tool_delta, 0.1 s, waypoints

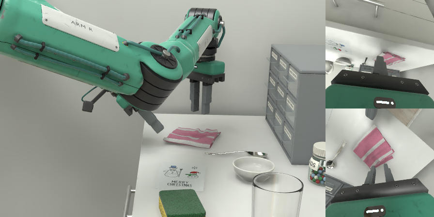R 101 372 1289, 1 100 -2, -68 2 73, 25. L -4 394 1201, 65 76 3, -4 0 100, 0. Camera 440, 1 28 96, 100 -2 0

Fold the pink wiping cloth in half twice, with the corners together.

R501504503500500527500 L501499500500500501501
